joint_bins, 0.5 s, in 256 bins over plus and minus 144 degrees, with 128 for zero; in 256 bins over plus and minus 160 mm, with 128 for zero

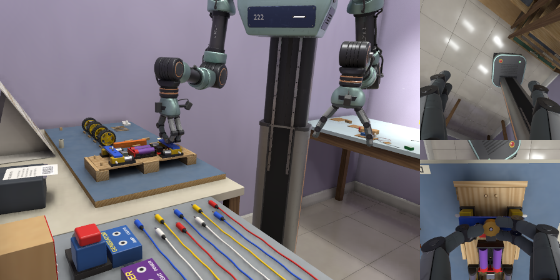R joints -2 4 104 3 -102 -62, 404 -257 84, 0 -1 -100, 45 89 0, 16, tips 0 -17 129, 12 16 130, -12 15 130. L joints -28 8 137 8 -109 96, 257 254 147, 0 0 -100, 0 -100 0, 126, tips 0 75 145, 12 -74 147, -12 -74 147. Torso joints 934. Base. Camera 1267 310 379, -87 -42 -27, -44 90 4

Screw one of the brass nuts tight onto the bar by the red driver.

128 128 128 128 128 182 3 128 128 128 128 128 128 128 128 128 128 128 128 128 128 128 255 128 128 128 128 128 128 128 128 128 128 128 128 128
